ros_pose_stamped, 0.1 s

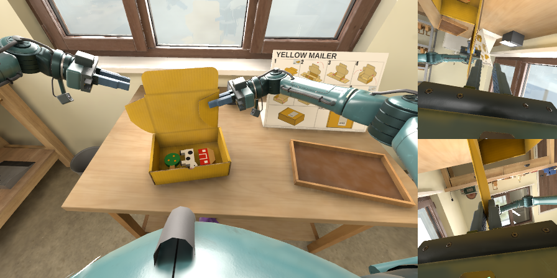R 562 -84 947, -3 97 -25, -100 -3 1, 7. L 590 163 1017, 12 -88 -45, 99 14 0, 22. Base. Head -8 46. Camera 109 -11 1257, 69 -10 -72, -14 -99 0
right_pose: {position: {x: 0.5618, y: -0.0842, z: 0.9472}, orientation: {x: -0.567, y: 0.552, z: 0.441, w: 0.424}}
right_gripper: {position: 0.0066}
left_pose: {position: {x: 0.5905, y: 0.1632, z: 1.0172}, orientation: {x: 0.560, y: 0.642, z: -0.344, w: 0.395}}
left_gripper: {position: 0.0216}
base: {forward: 0.0000, left: 0.0000, turn_left: 0.000}
head: {pan: -0.140, tilt: 0.805}

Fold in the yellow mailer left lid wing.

right_pose: {position: {x: 0.5620, y: -0.0843, z: 0.9464}, orientation: {x: -0.566, y: 0.554, z: 0.440, w: 0.424}}
right_gripper: {position: 0.0000}
left_pose: {position: {x: 0.5923, y: 0.1704, z: 0.9707}, orientation: {x: 0.520, y: 0.624, z: -0.374, w: 0.447}}
left_gripper: {position: 0.0246}
